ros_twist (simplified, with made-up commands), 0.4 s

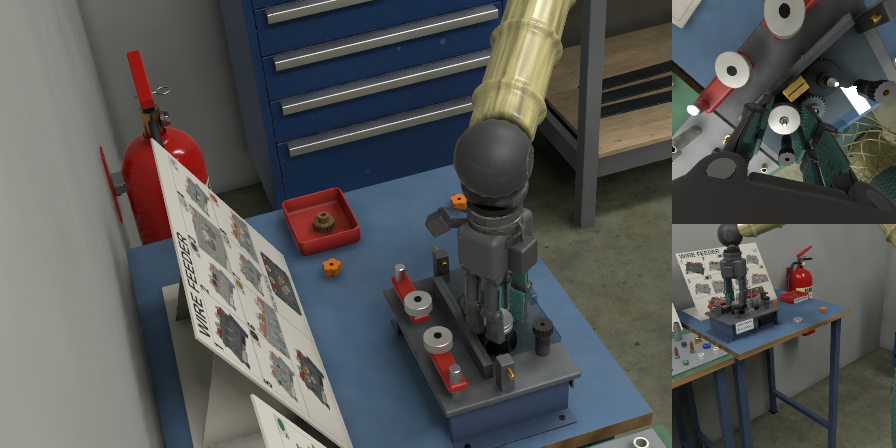R 809 -124 127, 0 1 -100, -97 -26 0, 37. Camera 1400 611 1009, -37 -70 -61, -84 53 -11

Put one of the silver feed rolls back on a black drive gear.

twist: {linear: {x: 0.000, y: 0.000, z: 0.000}, angular: {x: 0.00, y: 0.00, z: 0.00}}
gripper: {position: 0.050}
